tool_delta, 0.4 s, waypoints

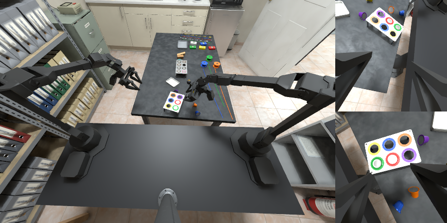R 118 548 468, -47 86 18, 35 -1 94, 66. L -173 485 493, 65 75 -15, -3 -17 -98, 66. Camera 692, 0 84 54, 100 0 0

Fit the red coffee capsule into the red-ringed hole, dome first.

R494500480500500500500 L500500500
